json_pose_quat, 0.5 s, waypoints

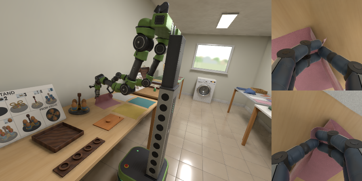R 600 -110 914, 9 5 -99, -84 -54 -10, 0, tips 0 -5 141, 12 6 144, -12 7 144. L 606 118 915, 9 -5 -99, 85 -52 10, 0, tips 0 11 144, 12 0 146, -12 1 144. Base. Camera -323 1123 1381, 41 -87 -26, -89 -45 11
{"right": {"position": [0.600, -0.110, 0.914], "rotation": [0.045, -0.876, 0.479, -0.026], "gripper": 0.000, "thumb": [0.000, -0.005, 0.141], "index": [0.012, 0.006, 0.144], "middle": [-0.012, 0.007, 0.144]}, "left": {"position": [0.606, 0.118, 0.915], "rotation": [0.043, 0.871, 0.488, 0.028], "gripper": 0.000, "thumb": [0.000, 0.011, 0.144], "index": [0.012, 0.000, 0.146], "middle": [-0.012, 0.001, 0.144]}, "base": [0.000, 0.000, 0.000]}

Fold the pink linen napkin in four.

{"right": {"position": [0.597, -0.111, 0.915], "rotation": [0.047, -0.876, 0.479, -0.027], "thumb": [0.000, 0.009, 0.134], "index": [0.012, -0.006, 0.138], "middle": [-0.012, -0.006, 0.138]}, "left": {"position": [0.603, 0.119, 0.915], "rotation": [0.045, 0.871, 0.488, 0.028], "thumb": [0.000, -0.010, 0.133], "index": [0.012, 0.016, 0.136], "middle": [-0.012, 0.014, 0.137]}}
